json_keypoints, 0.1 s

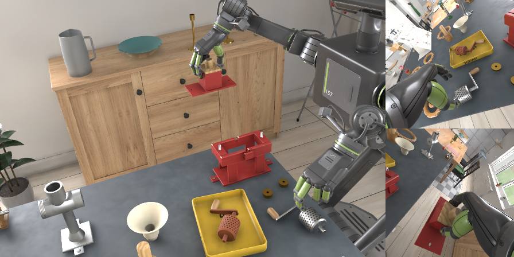R 470 -202 225, 0 -1 -100, 100 0 0, 52, tips 15 11 124, 24 78 125, 7 79 125, -10 43 56, -22 42 51. L 422 330 106, 3 0 -100, -99 -13 -2, 62, tips 15 -8 124, 24 -85 126, 6 -85 125, -10 -40 66, -21 -39 60. Base. Camera 870 861 779, -24 -79 -56, -93 35 -8
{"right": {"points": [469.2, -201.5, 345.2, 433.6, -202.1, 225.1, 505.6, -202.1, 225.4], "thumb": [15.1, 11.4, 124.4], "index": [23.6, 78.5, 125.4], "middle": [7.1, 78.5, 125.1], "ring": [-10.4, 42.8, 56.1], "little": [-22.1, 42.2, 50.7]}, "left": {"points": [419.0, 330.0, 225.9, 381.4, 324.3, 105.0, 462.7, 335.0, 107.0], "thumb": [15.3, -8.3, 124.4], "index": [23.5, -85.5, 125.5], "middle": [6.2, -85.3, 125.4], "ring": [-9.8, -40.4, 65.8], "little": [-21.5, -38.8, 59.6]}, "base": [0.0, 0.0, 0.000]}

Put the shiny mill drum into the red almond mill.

{"right": {"points": [469.2, -201.2, 346.2, 440.9, -201.9, 226.1, 498.4, -201.9, 226.3], "thumb": [17.1, 42.1, 118.1], "index": [22.7, 63.2, 123.1], "middle": [6.6, 63.8, 120.6], "ring": [-10.6, 43.0, 56.1], "little": [-21.7, 42.2, 50.5]}, "left": {"points": [416.6, 330.6, 215.2, 377.3, 325.1, 94.7, 458.8, 335.9, 95.7], "thumb": [15.4, -8.2, 124.4], "index": [23.3, -86.2, 125.5], "middle": [6.1, -85.4, 125.4], "ring": [-9.9, -40.4, 65.6], "little": [-21.0, -39.3, 59.3]}, "base": [0.0, -0.2, 0.000]}
